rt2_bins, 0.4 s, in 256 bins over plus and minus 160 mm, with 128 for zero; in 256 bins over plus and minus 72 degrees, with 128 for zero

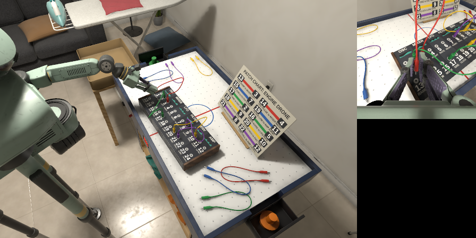R 685 37 881, 51 -61 -60, -77 -64 0, 11. Base. Camera 151 -593 1660, 47 41 -78, 66 -75 0

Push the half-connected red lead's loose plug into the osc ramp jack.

0 129 127 114 128 128 128 239 128 128 128
